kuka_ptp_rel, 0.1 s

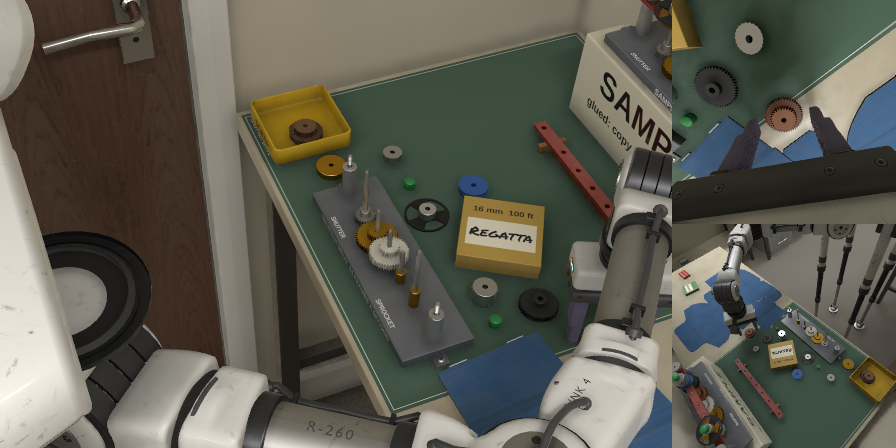R joints 47 94 -91 93 93 -89 -17, 786 -9 30, 0 -1 -100, 89 -45 1, 60. Torso joints 577. Base. Camera 246 -487 908, 27 62 -74, 92 -39 1

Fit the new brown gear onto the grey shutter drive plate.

PTP_REL {A1 0.00, A2 0.10, A3 -0.57, A4 0.04, A5 0.06, A6 0.57, A7 0.00}
SET_torso({t1 -2.0})
